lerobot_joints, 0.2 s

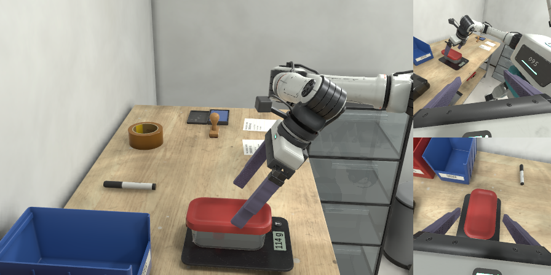R joints 88 59 -74 114 -118 107 92, 507 -364 995, 37 -38 -85, -71 -71 0, 127. L joints 80 39 -47 90 -47 90 -29, 408 58 1158, -31 -82 -49, -94 19 29, 128. Torso joints 319. Camera 1008 134 1464, -58 -70 -43, -77 64 0
{"right_j1.pos": 88.4, "right_j2.pos": 58.6, "right_j3.pos": -74.5, "right_j4.pos": 113.5, "right_j5.pos": -118.1, "right_j6.pos": 106.8, "right_j7.pos": 91.5, "right_grip.pos": 99, "left_j1.pos": 79.5, "left_j2.pos": 39.1, "left_j3.pos": -47.1, "left_j4.pos": 89.5, "left_j5.pos": -46.7, "left_j6.pos": 90.4, "left_j7.pos": -29.1, "left_grip.pos": 100, "t1.pos": 319.4}

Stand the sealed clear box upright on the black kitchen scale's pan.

{"right_j1.pos": 96.8, "right_j2.pos": 57.3, "right_j3.pos": -77.7, "right_j4.pos": 114.5, "right_j5.pos": -112.0, "right_j6.pos": 110.1, "right_j7.pos": 93.9, "right_grip.pos": 100, "left_j1.pos": 79.6, "left_j2.pos": 39.0, "left_j3.pos": -47.1, "left_j4.pos": 89.4, "left_j5.pos": -46.7, "left_j6.pos": 90.4, "left_j7.pos": -29.1, "left_grip.pos": 100, "t1.pos": 318.7}
